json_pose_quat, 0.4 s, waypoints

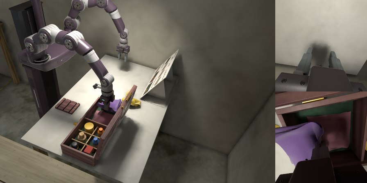R 558 -227 96, 1 -1 -100, 1 -100 1, 2. L 436 290 133, 1 0 -100, -100 0 -1, 44. Base. Camera 972 -1059 1060, -20 73 -66, 93 35 11
{"right": {"position": [0.558, -0.227, 0.096], "rotation": [0.003, 1.000, 0.003, 0.004], "gripper": 0.002}, "left": {"position": [0.436, 0.290, 0.133], "rotation": [0.003, -0.707, 0.707, -0.002], "gripper": 0.044}, "base": [0.000, 0.000, 0.000]}

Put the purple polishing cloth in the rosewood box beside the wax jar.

{"right": {"position": [0.558, -0.232, 0.096], "gripper": 0.000}}
